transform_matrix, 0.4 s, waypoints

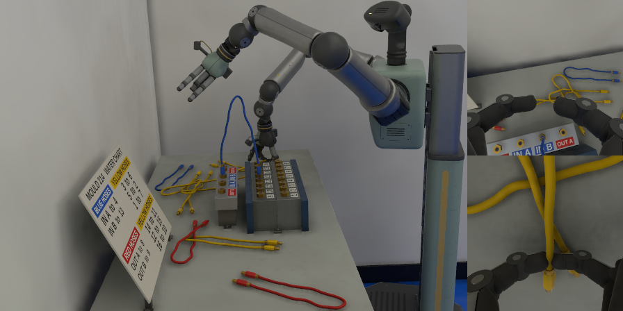R 543 -92 17, -1 -12 -99, 81 -58 6, 1, tips 0 -5 128, 23 89 140, 0 13 127, -23 88 140. L 673 336 402, 70 -1 -71, 0 -100 1, 16, tips 0 18 129, 23 -102 129, 0 -16 131, -23 -101 131. Base. Camera 42 2005 726, 28 -91 -30, -96 -28 -5
right matrix: 0.585 0.811 -0.014 0.543 0.804 -0.583 -0.121 -0.092 -0.106 0.060 -0.993 0.017; gripper: 0.001; thumb: 0.000 -0.005 0.128; index: 0.023 0.089 0.140; middle: 0.000 0.013 0.127; ring: -0.023 0.088 0.140
left matrix: 0.711 -0.003 0.703 0.673 0.003 -1.000 -0.007 0.336 0.703 0.007 -0.711 0.402; gripper: 0.016; thumb: 0.000 0.018 0.129; index: 0.023 -0.102 0.129; middle: 0.000 -0.016 0.131; ring: -0.023 -0.101 0.131
base: 0.000 0.000 0.000

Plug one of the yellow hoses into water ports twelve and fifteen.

right matrix: 0.586 0.810 -0.018 0.543 0.803 -0.583 -0.120 -0.092 -0.107 0.056 -0.993 0.045; gripper: 0.000; thumb: 0.000 0.001 0.123; index: 0.023 0.085 0.142; middle: 0.000 0.004 0.124; ring: -0.023 0.079 0.145
left matrix: 0.710 -0.003 0.704 0.671 0.003 -1.000 -0.007 0.337 0.704 0.007 -0.710 0.402; gripper: 0.017; index: 0.023 -0.103 0.129; middle: 0.000 -0.017 0.131; ring: -0.023 -0.103 0.129
